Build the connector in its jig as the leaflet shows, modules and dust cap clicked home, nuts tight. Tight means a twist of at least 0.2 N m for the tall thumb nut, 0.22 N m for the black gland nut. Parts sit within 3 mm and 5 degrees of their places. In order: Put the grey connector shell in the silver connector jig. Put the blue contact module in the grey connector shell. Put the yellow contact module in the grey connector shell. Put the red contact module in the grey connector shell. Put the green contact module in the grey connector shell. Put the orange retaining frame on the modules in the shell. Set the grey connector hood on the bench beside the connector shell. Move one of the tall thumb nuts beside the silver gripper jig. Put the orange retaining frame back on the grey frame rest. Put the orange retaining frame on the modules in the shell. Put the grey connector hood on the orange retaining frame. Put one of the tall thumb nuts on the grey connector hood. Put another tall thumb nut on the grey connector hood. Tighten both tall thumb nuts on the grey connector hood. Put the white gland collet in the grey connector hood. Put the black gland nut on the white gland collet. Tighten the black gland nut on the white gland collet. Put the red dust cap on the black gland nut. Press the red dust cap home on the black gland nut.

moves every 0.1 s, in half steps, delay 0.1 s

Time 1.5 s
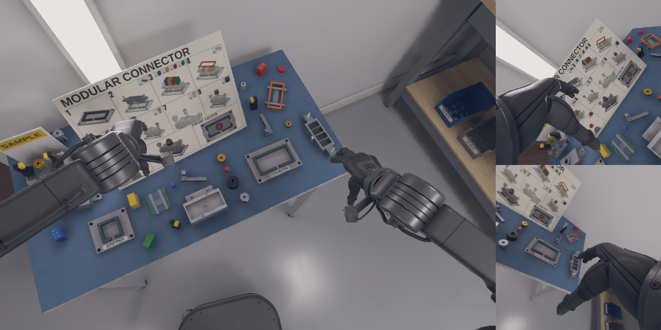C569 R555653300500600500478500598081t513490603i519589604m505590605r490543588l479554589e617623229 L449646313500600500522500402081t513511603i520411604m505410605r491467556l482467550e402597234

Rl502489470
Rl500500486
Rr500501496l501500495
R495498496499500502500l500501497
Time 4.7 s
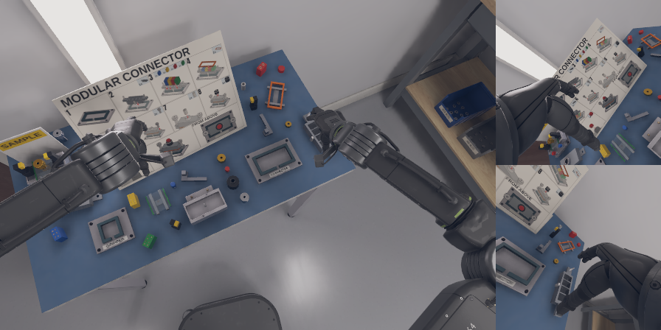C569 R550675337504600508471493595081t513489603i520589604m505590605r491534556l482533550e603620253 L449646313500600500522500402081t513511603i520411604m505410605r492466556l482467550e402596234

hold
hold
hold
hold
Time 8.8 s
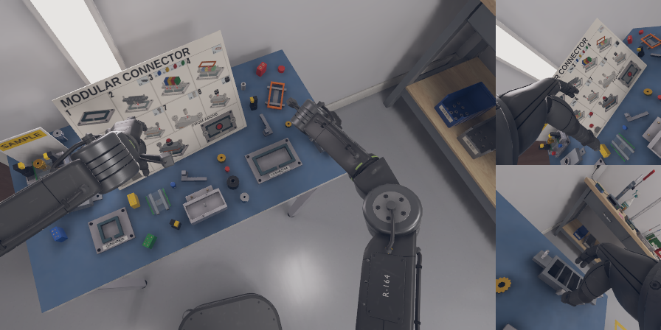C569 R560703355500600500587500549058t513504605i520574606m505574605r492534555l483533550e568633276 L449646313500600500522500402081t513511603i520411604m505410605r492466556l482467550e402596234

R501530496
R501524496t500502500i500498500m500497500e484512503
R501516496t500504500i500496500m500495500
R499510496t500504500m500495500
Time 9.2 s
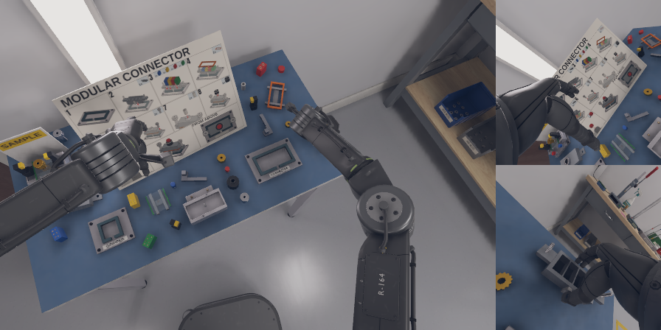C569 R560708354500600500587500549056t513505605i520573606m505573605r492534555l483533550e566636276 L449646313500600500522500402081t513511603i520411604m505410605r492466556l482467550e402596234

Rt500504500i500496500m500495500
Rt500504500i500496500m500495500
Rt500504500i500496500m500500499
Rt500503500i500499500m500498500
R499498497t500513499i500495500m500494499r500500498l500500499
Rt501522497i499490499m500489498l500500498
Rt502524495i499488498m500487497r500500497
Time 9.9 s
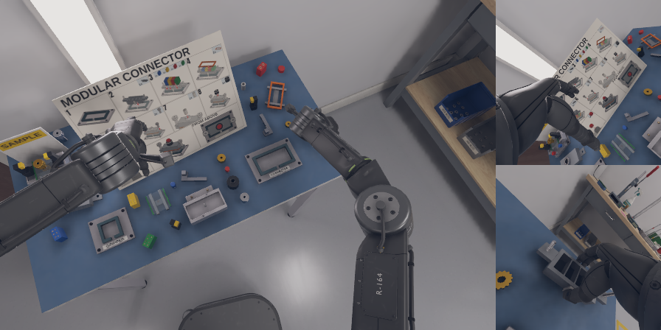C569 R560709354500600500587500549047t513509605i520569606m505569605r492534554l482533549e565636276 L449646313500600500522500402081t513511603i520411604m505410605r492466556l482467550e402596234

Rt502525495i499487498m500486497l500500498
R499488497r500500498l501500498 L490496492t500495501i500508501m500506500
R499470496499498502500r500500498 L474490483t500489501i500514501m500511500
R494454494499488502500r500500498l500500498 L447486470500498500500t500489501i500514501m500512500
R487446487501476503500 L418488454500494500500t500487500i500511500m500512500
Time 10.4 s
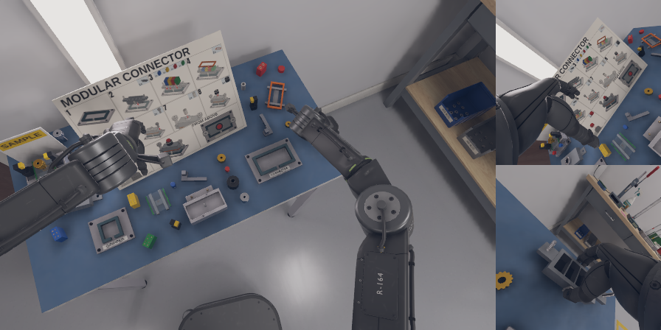C569 R560708355500600500587500549046t513510605i520568605m506568605r492534552l483533547e566635276 L448646312500600500522500402076t513506604i520419606m505416605r492466556l482467550e400596233

R480450483501464503500m499487497r500500498l500500498 L397492443500490500500t500488500i500510500m500512500e431508435
R475460481501460503500 L383496439500488500500t500489500i500504500m500510500e426512423
R471472480499458502500 L378498437500486500500t500495500i500504500m500505500e428518418
R469482479499456504500r500501498l500501499 L376500436500486500500t500497500e431524414
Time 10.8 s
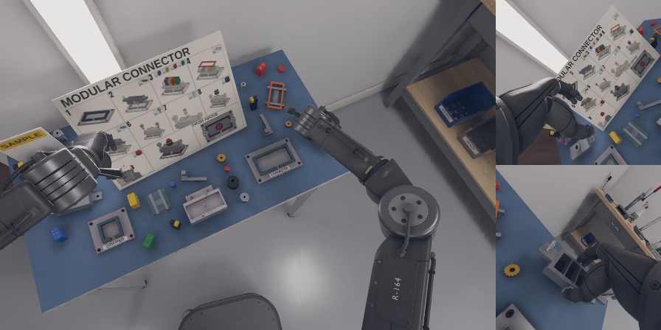C569 R557700353499600500577501564045t513510605i520568605m505568605r492534549l482533545e574629274 L432644304500600500527500404047t513491605i520432606m505431605r492466556l482467550e389597222

R468488477499456504500 L376500434498484499500t501485498i499509499m500507499r500500498l501500499
R466490476499456504500 L376498434498484499500t500498500i500502500m500502500r500500499l501500500
R466494476499458504500 L377498432498484499500t500502500i500499500r500500501
R466496476499458504500 L374498434499484502500r500500501l500500501
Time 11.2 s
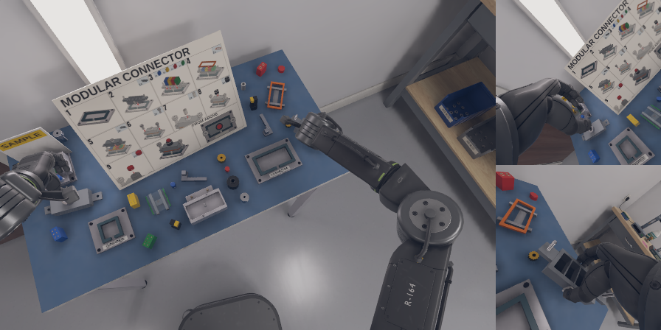C569 R552698349497600499558502581045t513510605i520568605m505568605r492534548l482534544e580627271 L411644294501600501535500406031t513481604i519438605m505436605r492466555l482467549e377602207

R465496478499458504500r499501499l500501499e516492490 L376506434499484502500e462544416
R465496478499456504500 L379516438499484502500m500499500e469546421
R465496478499456502500 L398544446498484499500e476548433
R466498476497456501500 L427580459498484499500e482548452
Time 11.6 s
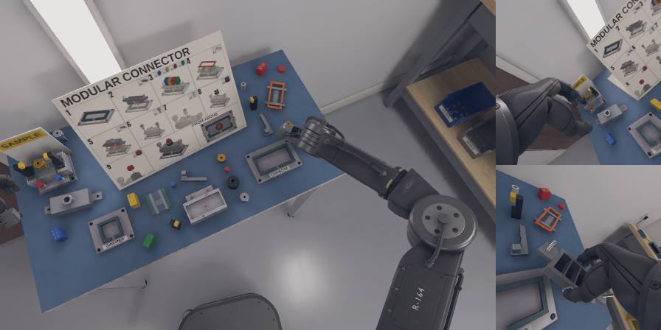C569 R546698346496600497536504593045t513510605i520568605m505568605r491535547l482535543e583625269 L390645283500600501543500410041t513488604i520434605m505434605r492466556l482467550e370610191

R468498477497458501500 L457610476499484502500
R467498479497458503500 L481628487499486502500
R467498479497456503500 L493632496499486502500
R467498479497456503500 L499634496500486500500
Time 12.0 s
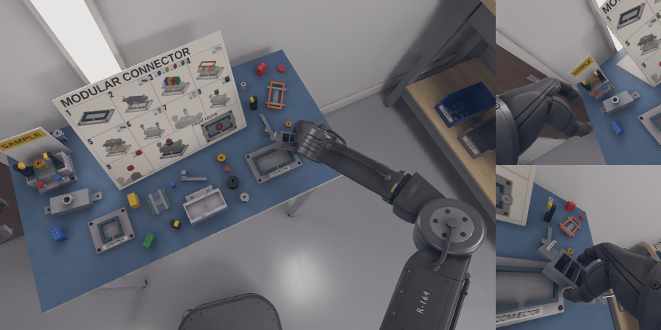C569 R540698342496600495511505599045t513510605i520568605m505568605r491535547l482535543e586625268 L380661278500600500551500414041t513488604i520434605m505434605r492466556l482467550e367618185

R468498477497456503500 L501628496500486500500
R466498476497458501500 L501616496502490501500
R466498476497458501500 L503600497502494501500e501532528
R465498478497458501500 L503584497e500532519
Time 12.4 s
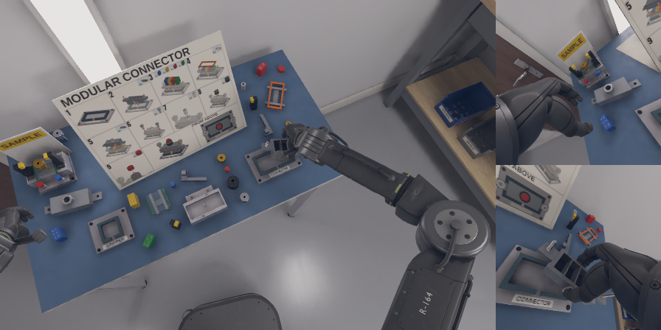C569 R534698339497600492485507599045t513510605i520568605m505568605r491535547l482535543e587625267 L380684278500600500558500419041t513488604i520434605m505434605r492466556l482467550e367623188

R463502477497460501500 L501564496
R464508476497468501500e487500508 L501546498
R469514479499478502500 L501528498
R482518486499488502500
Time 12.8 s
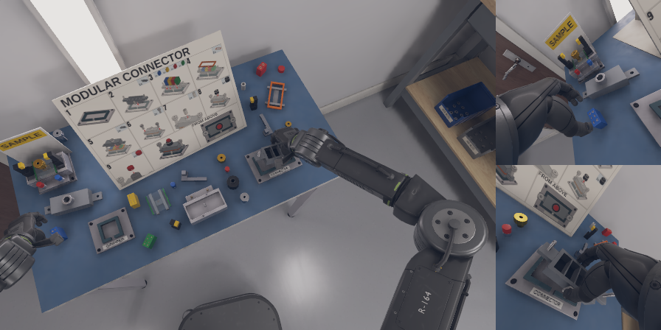C569 R527699335499600490463509592045t513510605i520568605m505568605r491535547l482535543e586626267 L380696278500600500559500419041t513488604i520434605m505434605r492466556l482467550e367628191

R492516491
hold
hold
R501498498
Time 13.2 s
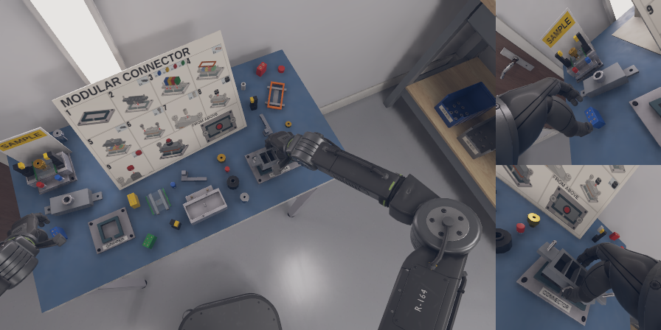C569 R525702334499599490458509590045t513510605i520568605m505568605r491535547l482535543e585627268 L380698278500600500559500419041t513488604i520434605m505434605r492466556l482467550e367628192

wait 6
L501498496
R503498499
hold
hold
hold
R501502496501498498500
R501504496501498496500
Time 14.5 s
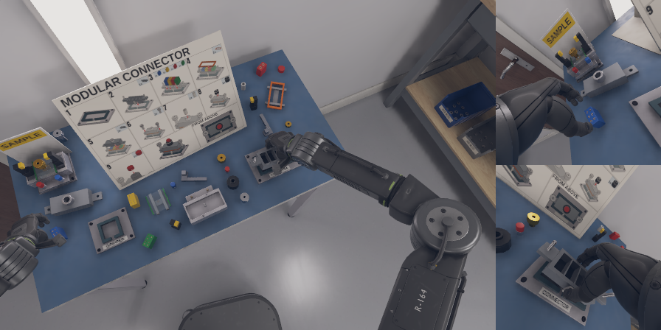C569 R525702334498599490458509590045t513510605i520568605m505568605r491535547l482535543e585627268 L380698278500600500559500419041t513488604i520434605m505434605r492466556l482467550e367628191

R501506496503498497500
R501506498
R502506501
R503504503
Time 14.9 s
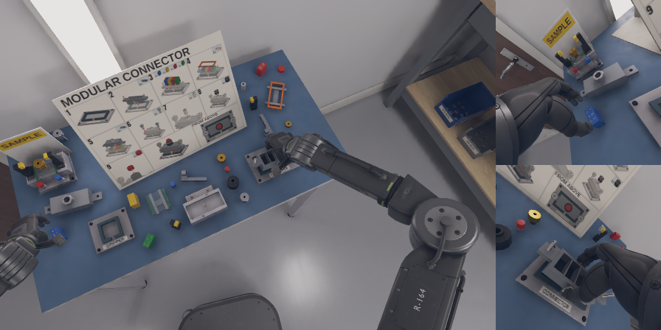C569 R525703334500600491457508590045t513510605i520568605m505568605r491535547l482535543e585627268 L380698278500600500559500419041t513488604i520434605m505434605r492466556l482467550e367628191

R504502501503500499500
R502502501504500499500
R501504496509500499500
R502506494511500497500
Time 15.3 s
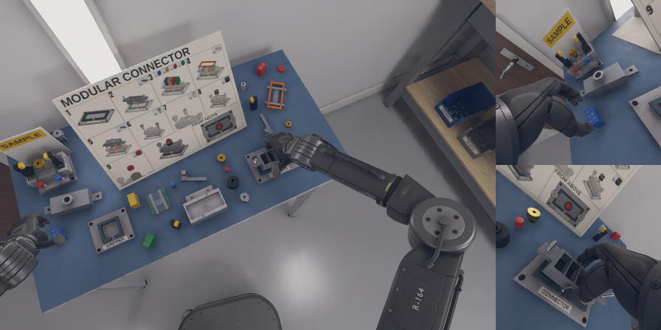C569 R526704334501600492457508590046t513510605i520568605m505568605r491535547l482535543e585628268 L380698278500600500559500419041t513488604i520434605m505434605r492466556l482467550e367628191

R502510494513500498500
R502512494513500498500
R502510494
R502508494
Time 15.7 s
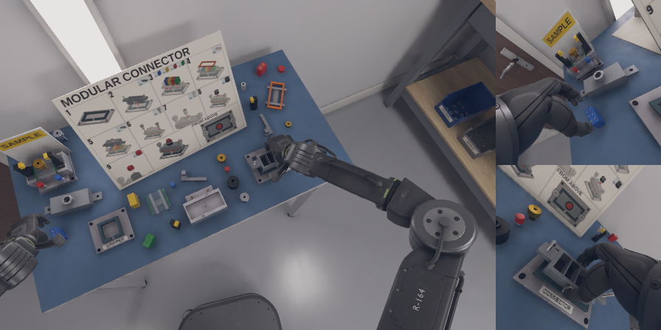C569 R526706334502600499457502590046t513510605i520568605m505568605r491535547l482535543e586629268 L380698277500600500559500419041t513488604i520434605m505434605r492466556l482467550e367628191

R501504496502500501500
hold
hold
Rt500525495m500487497r500501500
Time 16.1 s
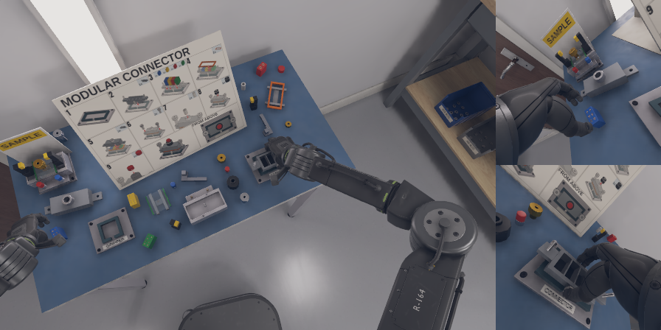C569 R526707334502600501457499590046t513510605i520568605m505568605r491535547l482535543e586630267 L380698277500600500559500419041t513488604i520434605m505434605r492466556l482467550e367628191

hold
hold
Rt500513499i500494500m500493499 L503508499
R501498498t501500500i500499500m499500500r500499500 L504518499
R501478496t500499500i500501500m500501500 L504526499
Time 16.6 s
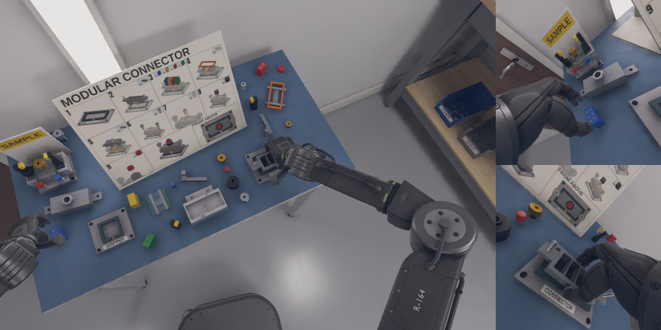C569 R526707334502600501457499590046t513509605i520568605m505568605r491536547l482535543e586630267 L380699277500600500559500419041t513488604i520434605m505434605r492466556l482467550e367628192

R501456498500502500500t500499500i500502500m500502500 L504530499
R501438498500512500500t500498500i500502500m500502500e503468497 L503528497
R501436496500524500500t500498500i500503500m500502500 L501522496499500502500t500497500i500503500m500503500
R501440496499534502500t500495500i500504500m500504500r500500501l500499503 L501516496t500495500i500505500m500505500
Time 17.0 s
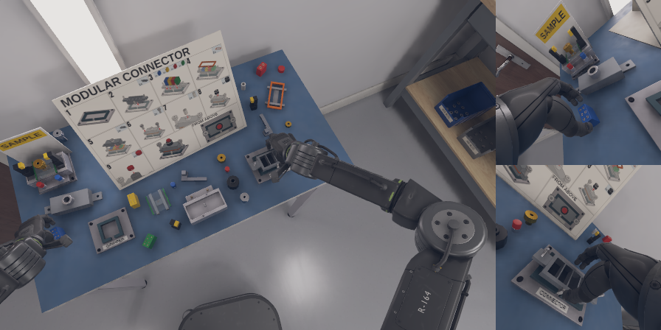C569 R526700334502600501460499592051t513507605i520571605m505571605r491535547l482535543e587627267 L381704278500600500559500419041t513488604i520434605m505434605r492466556l482467550e367630193

R501446498499542502500t500497500r500499505 L501510498t500495500i500505500m500505500
R500448500499544502500m500503500l501498505 Lt500495500i500505500m500505500
R502450501500546500500t500502500i500497500m500497500r500499507l501498505 Lt500496500i500505500m500505500
R503450503500546500500t500504500i500496500m500495500l501499504 Lt500498500i500502500m500501500
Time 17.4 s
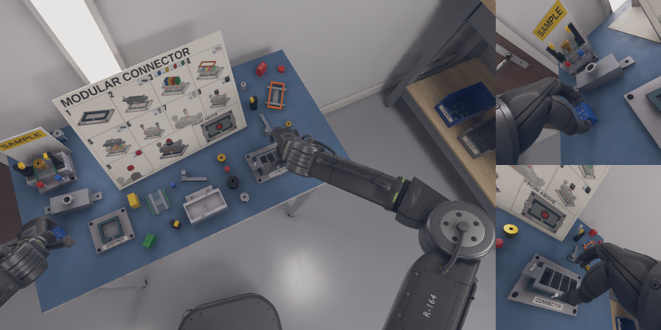C569 R526691334501600501483500599057t513504605i520574605m505574605r492534551l482533547e587623266 L380705278499600500559500419032t513483605i520439606m505439605r492466556l482467550e368630194

R506450506500546500500i500496500e475474511 Lt500491498i500504499m500504498r500500498l500500499
R510454514500546500500t500504500i500495500m500495500 Lt501484496i499507498m500506497l500500498
R514462521500546500500t500504500 Lt501482495i499508498m500508497r500500497l501500498
R518476529499548502500i500497500 Lt502481496i499509498m500509498l501500498
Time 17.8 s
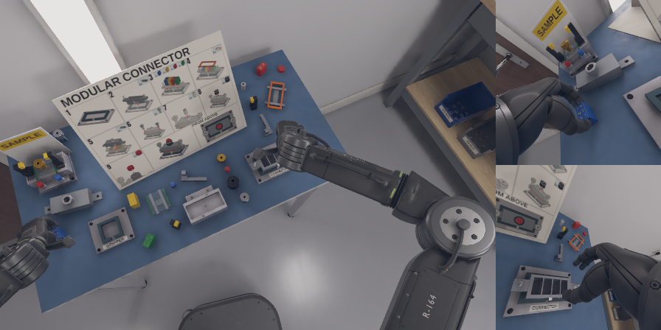C569 R527683335501600500511500599047t513508605i520568605m505568606r492534555l482533550e584619268 L381706277499600500559500419030t513482604i520440605m505440605r492466554l482467549e368630194

R522488535500546500500t499500500i500499500 Li499510498r500500498l501500498
R522502535500536500500t500506499i500496499m500496499r500500499l500500499 Lt501482496r500500498
R518510529502526501500t500502500i500499500m500499500r500501500l500500501 Lm499509497r500500498l500500498
R513510517502514501500t500505500i500498500m500498500l501500500
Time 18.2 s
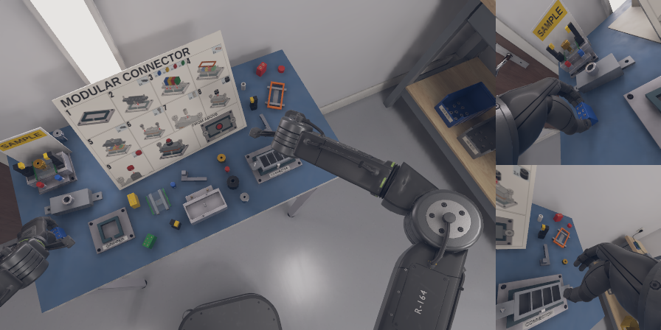C569 R530681341500600500535500594040t513512604i520565605m505565605r492534555l482533550e579619270 L380706277499600500559500419029t513482605i520441605m506440605r492467552l483467547e368630194

Rt500499500i500502500m500502500r500500501l500500501 Lt502482495r500500498l500500498
R504502501i500501500
hold
Lr500499498l500499499
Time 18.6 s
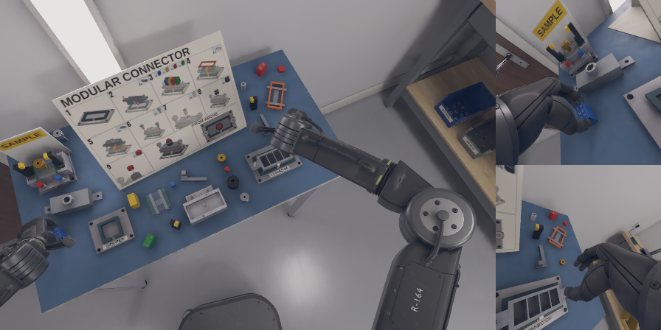C569 R531683343500600500539500592041t513513604i520566605m505566605r492534556l482533551e578620271 L381706277499600500559500419029t513482604i520441605m505440605r492467550l482467545e368630194

hold
L503488499
L503470499
L501444498500504500500r500499499l500499499
L501418498500508500500
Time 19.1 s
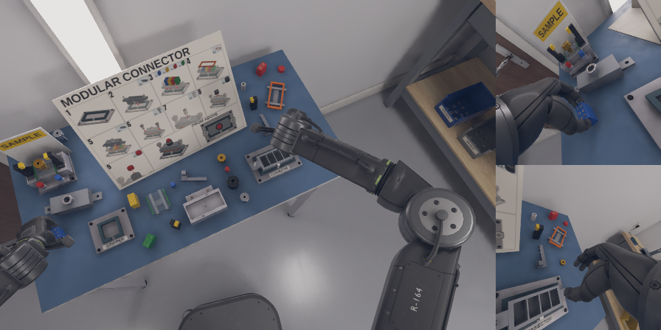C569 R531683343500600500539500592041t513512604i520566605m505566605r492534556l482533551e578620271 L381704278499600500559500419029t513482604i519440605m505440605r492466548l482466544e367630194

L511400497501514498500
L530392499500518500500e499472483
L558406502500522500500t501482495r499499500e502472501
L589436504500524500500e505474523
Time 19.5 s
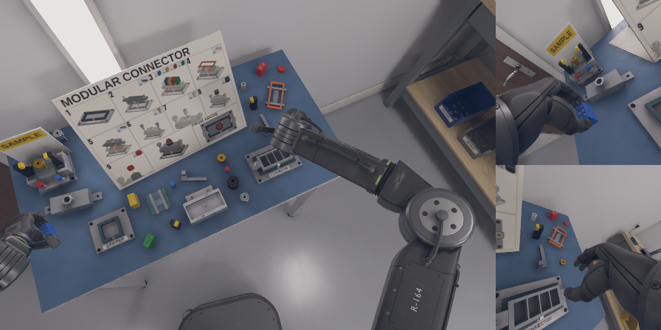C569 R531683343500600500539500592041t513512604i520566605m505566605r492534556l482533551e578620271 L382689278500600500553500415029t513482604i519440605m505440605r492465547l482465543e367627189

L612466505500524500500e509480543
L625484505500524500500e514478559
L627494506498522499500
L627498504499522497500
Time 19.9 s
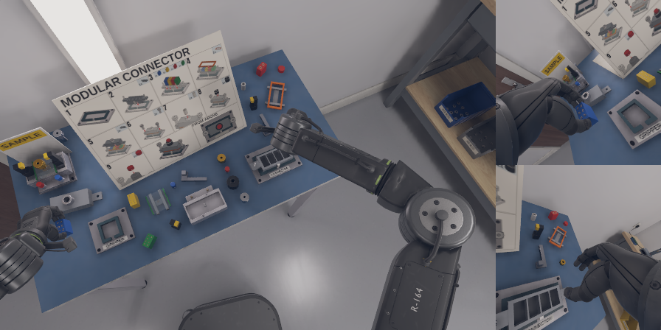C569 R531683343500600500539500592041t513512604i520566605m505566605r492534556l482533551e577620271 L399681279499600500541501409029t513482604i519440605m505440605r491464547l482465543e368623194

L623500504501522498500
L614500504501522498500e529482573
L601500501501518498500
L586502501500514500500
